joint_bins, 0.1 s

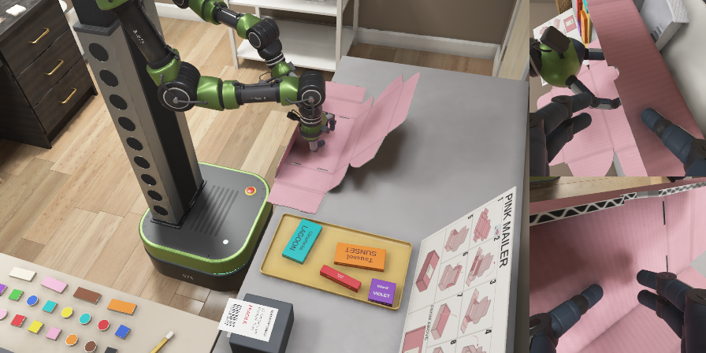R joints -16 9 84 -5 -95 -63, 519 -28 30, 12 56 -82, 15 80 57, 34, tips 0 -24 144, 12 28 146, -12 28 146. L joints -24 -24 114 -1 -63 -21, 431 33 87, 72 -57 -41, -19 40 -89, 51, tips 0 33 145, 12 -35 147, -12 -34 147. Torso joints 694. Base. Camera 818 -1085 1096, -29 60 -75, 93 35 -9

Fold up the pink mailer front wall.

128 128 128 128 128 128 146 128 128 128 128 128 128 128 128 128 131 125 131 126 119 130 110 128 128 128 128 128 128 128 128 128 128 128 128 128
